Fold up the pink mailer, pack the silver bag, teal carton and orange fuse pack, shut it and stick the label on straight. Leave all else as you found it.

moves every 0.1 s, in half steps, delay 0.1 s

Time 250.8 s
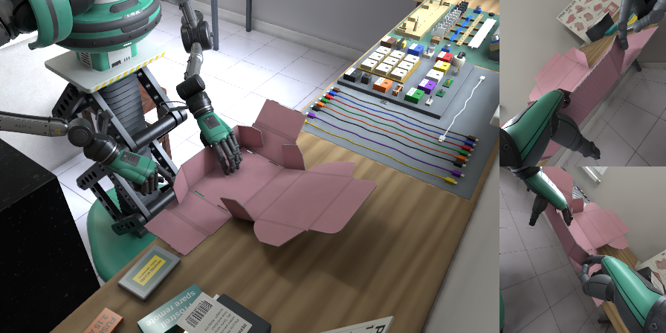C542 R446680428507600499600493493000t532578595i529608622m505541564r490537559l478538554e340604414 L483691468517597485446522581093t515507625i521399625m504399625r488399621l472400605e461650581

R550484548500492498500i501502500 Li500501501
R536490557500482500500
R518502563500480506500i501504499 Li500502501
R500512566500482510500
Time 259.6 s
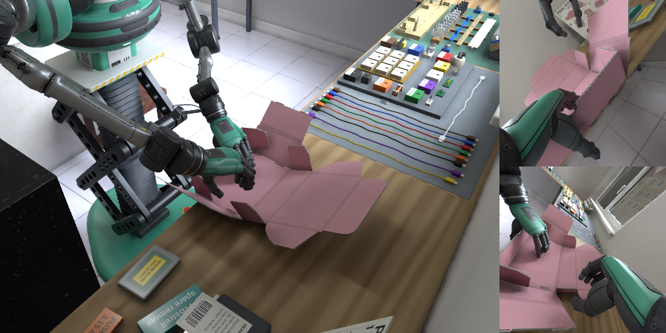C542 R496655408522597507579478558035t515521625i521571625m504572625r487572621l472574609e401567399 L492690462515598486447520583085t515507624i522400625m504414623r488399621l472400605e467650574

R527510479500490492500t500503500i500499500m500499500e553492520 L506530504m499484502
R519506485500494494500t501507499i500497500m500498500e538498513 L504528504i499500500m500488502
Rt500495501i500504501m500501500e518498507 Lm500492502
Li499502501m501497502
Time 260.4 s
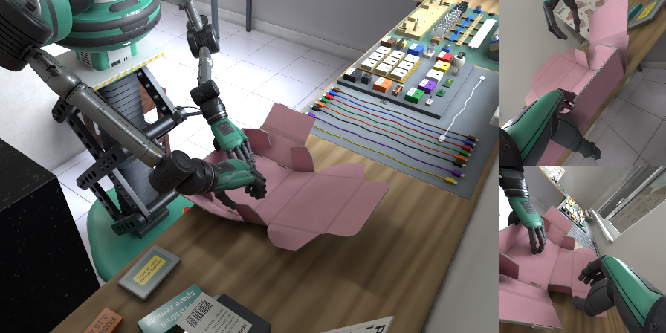C542 R501657404528596510572472564032t515523624i521570626m504571625r487571621l472573609e412567403 L493691462516598485447521582096t515507624i521396625m502388625r488399621l472400605e467650574

R496484496502510498500 Lm502509502
R486468493504522496500 Li500507502m502510502
R470452491506534496500 Li501505501m502512502
R454446488506542494500 Lm502513502
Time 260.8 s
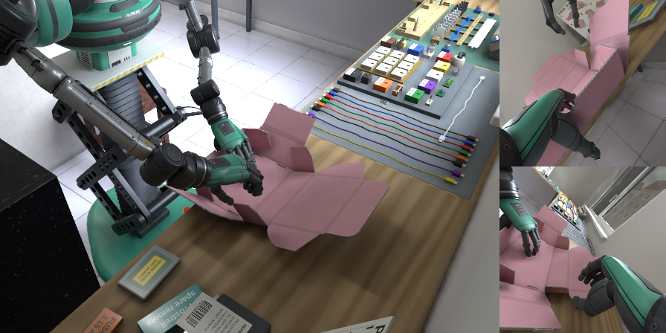C542 R499653403531595509578470555032t515523624i521570626m504571625r487571621l472573609e407564402 L493691462516598485447521582096t515507624i521397625m503390626r488399621l472400605e467650574

R438454486508546494500 Li500506501m502514501
R424472485508548494500 Lm502516501
R420484487508548494500 Li500506501m502517500
R422490487508544494500 Lt501500500i500506501m502519500
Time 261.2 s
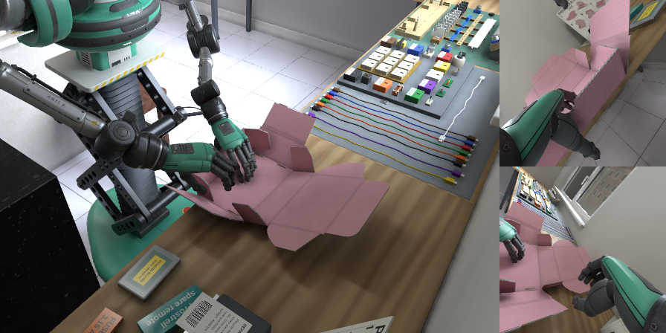C542 R485644399537593502590464523032t515523624i521570626m504571625r487571621l472573609e382560399 L493691462516597485447522582096t515507624i521399625m504393625r488399621l472400605e467650574

R432492487506538494500 Lm502519500
R442494488504532496500 Lm501518500
R450494490504528498500 Lm501517501
R462496493504524498500 Lm500517501
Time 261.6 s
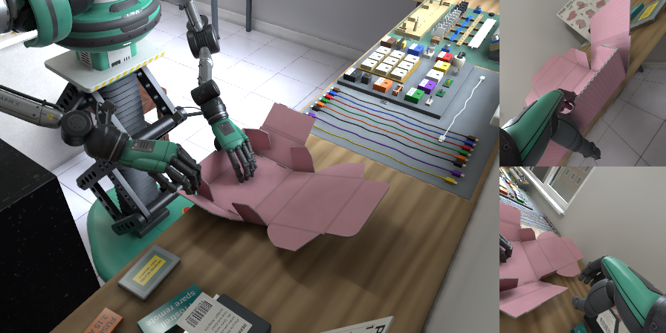C542 R471642396541591495591459496032t515523624i521570626m504571625r487571621l472573609e356569402 L493691462516597485447522582093t515507624i521400625m505398624r488399621l472400605e467650574

R472498493504518498500 Li499505502m500516502
R476498493502514498500
R484498493502510500500
Lt500500499m501514502
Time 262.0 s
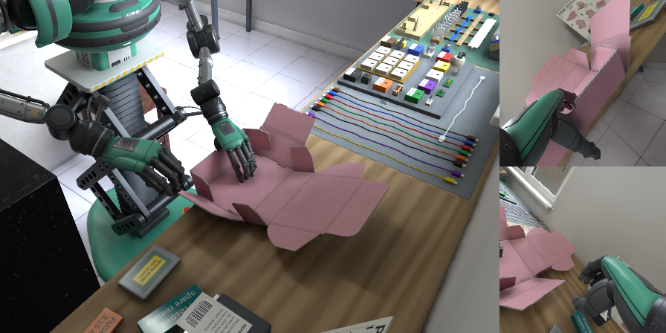C542 R465641395542591492589457484032t515523624i521570626m504571625r487571621l472573609e346575406 L493691461516597485447522582092t515507624i521400626m504400624r488399621l472400605e467650574

R498502498 Li500504501m501514503
Lt499500500i500503501m501513503
hold
Li500502500
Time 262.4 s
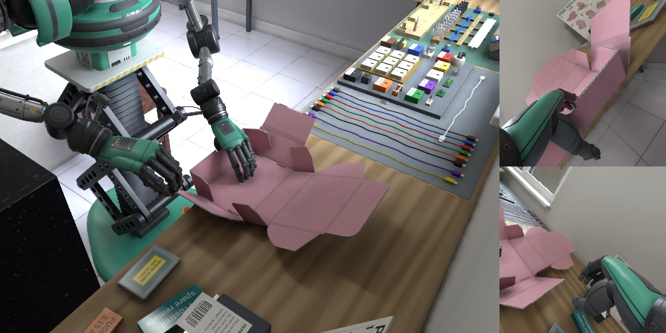C542 R464641395541591492589458483032t515523624i521570626m504571625r487571621l472573609e345575407 L493691462516597484447522582092t515507624i521401626m504400625r488399621l472400605e467650574

Li500501500
R504502496 Li500501499m501512502
Li500500499
R504500496 Li500499498
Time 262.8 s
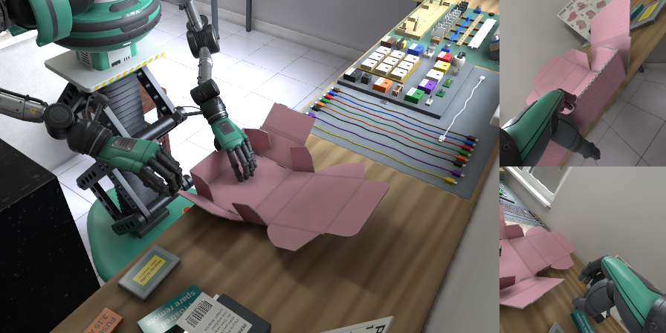C542 R464641395541591492589458483032t515523624i521570626m504571625r487571621l472573609e345575407 L493691462517597484447522582091t515507624i521402626m504401625r488399621l472400605e467650574

Li500498498m500511502
Li500498497
hold
R502502498 Li500499500m501511502
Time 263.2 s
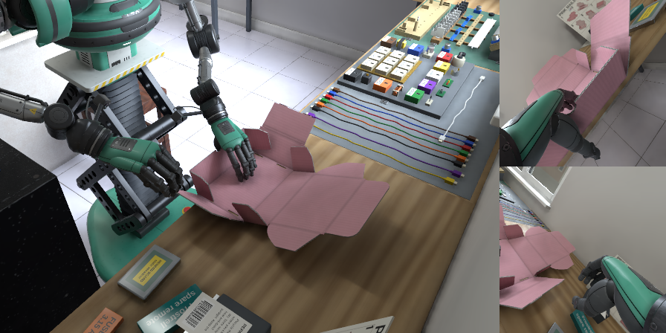C542 R464641395541591492589458483032t515523624i521570626m504571625r487571621l472573609e345575407 L493691462517597484447522582092t515507624i521400624m504400625r488399621l472400605e467650574

R504502492498502500500 Li500499502
R505502484496504500500 Li500500502m501510502
R505504472496506500500
R507508464494508502500e500528498
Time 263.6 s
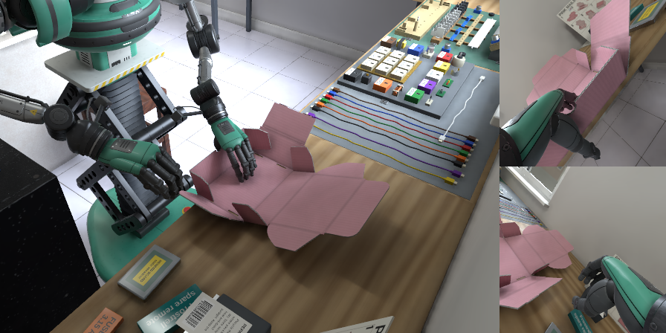C542 R464641393541591490589458482032t515523624i521570626m504571625r487571621l472573609e345576406 L493691462517597484447522582093t515507624i521398625m504400625r488399621l472400605e467650574

R510512458494508506500e500544498
R512514458494506508500e502554498
R513520460494504510500e510554496 Lm500510502e502502494
R519524471496500512500
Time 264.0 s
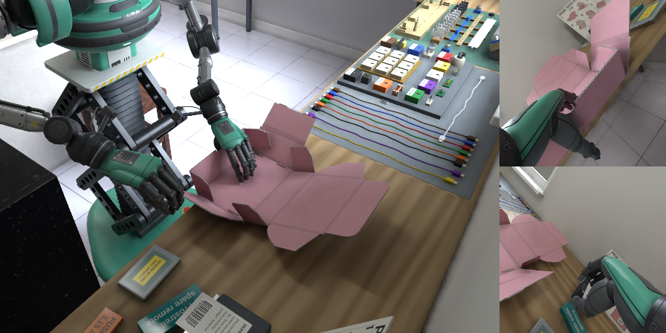C542 R466644384537592484589460479032t515523624i521570626m504571625r487571621l472573609e346584406 L493691462517597484447522582093t515507624i521399626m504400625r488399621l472400605e467651574

R529526485497492514500
R534530503501484516500 Lm500509502
R545524518501474514500 Li500501500
R553518534502466510500
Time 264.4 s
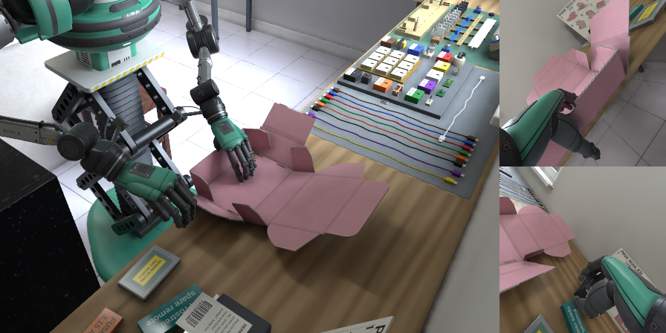C542 R471649383528595486594470486032t515523624i521570626m504571625r487571621l472573609e351597405 L493691462517597484447522582093t515507624i521399626m504400625r488399621l472400605e466651574

R556512546502462508500e554538490
R556502554502458504500e556530490 Lm501509502
R556492558502454500500e556526492
R554488560502456498500e554522494
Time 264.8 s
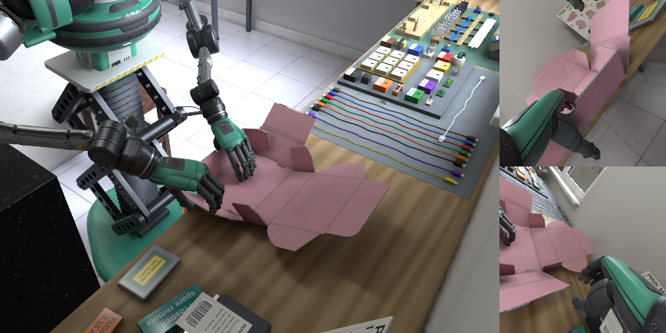C542 R483651394527596495596474513032t515523624i521570626m504571625r487571621l472573609e363606403 L493691462517597484447522582093t515507624i521399625m504399625r488399621l472400605e466651574

R548484554500460494500e550514496
R538484545500466494500e540510497
R529484535500474494500e530506497
R519490523500482496500e520504499
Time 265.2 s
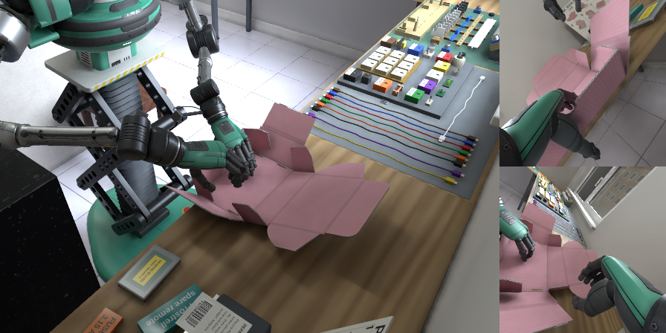C542 R492647406530595504587471539032t515523624i521570626m504571625r487571621l472573609e374609402 L493691462517597484447522582093t515507624i521399625m504399625r488399621l472400605e466650574

R510496510500492498500e508502498 Lm500509502
Re502500500 Li500501500
Lm500508502
hold
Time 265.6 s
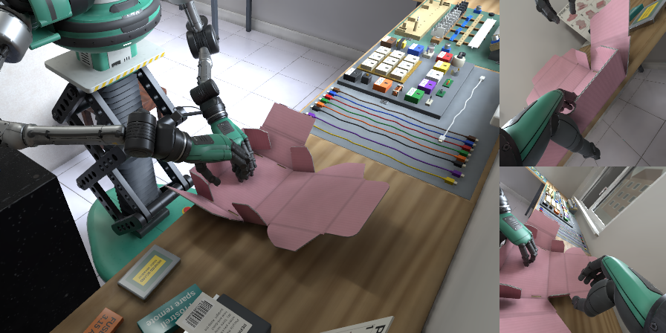C542 R493646408531595505585470544032t515523624i521570626m504571625r487571621l472573609e376610402 L493691462517597484447522582093t515507624i521399625m504399625r488399621l472400605e466651574

hold
hold
R508514498500494500500 L504518502519498515500
R512526496500490500500 L504510498531496521500t500498500i500502500m500506501r500502500l500501500
R518542497500484500500 L506506494535496523500t500493502i500504501m500504501r500506500l500504502
